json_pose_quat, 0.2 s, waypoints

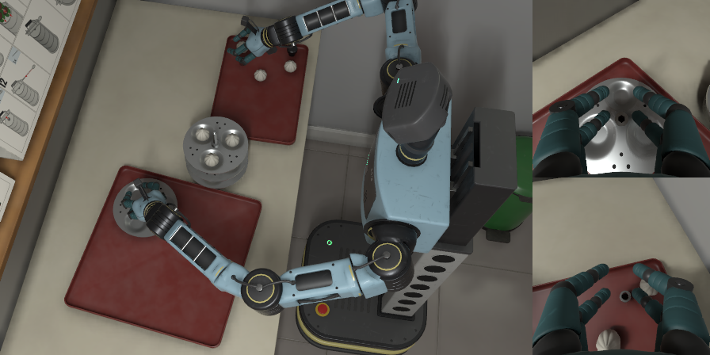R 516 -478 821, 68 -16 -72, -24 -97 0, 29, tips 19 -23 131, 19 22 131, -19 23 131, -19 -23 131. L 697 41 818, 50 -55 -67, -74 -68 0, 29, tips 19 22 131, 19 -23 131, -19 -23 131, -19 23 131. Base. Camera 305 699 2390, 4 -44 -90, -99 -14 3
{"right": {"position": [0.516, -0.478, 0.821], "rotation": [0.043, 0.920, -0.112, 0.372], "gripper": 0.029, "thumb": [0.019, -0.023, 0.131], "index": [0.019, 0.022, 0.131], "middle": [-0.019, 0.023, 0.131], "ring": [-0.019, -0.023, 0.131]}, "left": {"position": [0.697, 0.041, 0.818], "rotation": [0.164, 0.837, -0.368, 0.371], "gripper": 0.029, "thumb": [0.019, 0.022, 0.131], "index": [0.019, -0.023, 0.131], "middle": [-0.019, -0.023, 0.131], "ring": [-0.019, 0.023, 0.131]}, "base": [0.000, 0.000, 0.000]}

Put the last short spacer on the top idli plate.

{"right": {"position": [0.513, -0.486, 0.817], "rotation": [0.050, 0.917, -0.118, 0.377], "thumb": [0.019, -0.024, 0.131], "middle": [-0.019, 0.022, 0.132], "ring": [-0.019, -0.022, 0.132]}, "left": {"position": [0.698, 0.042, 0.818], "rotation": [0.164, 0.834, -0.374, 0.372], "gripper": 0.028, "index": [0.019, -0.022, 0.131], "middle": [-0.019, -0.023, 0.132], "ring": [-0.019, 0.023, 0.132]}, "base": [0.001, 0.000, -0.001]}
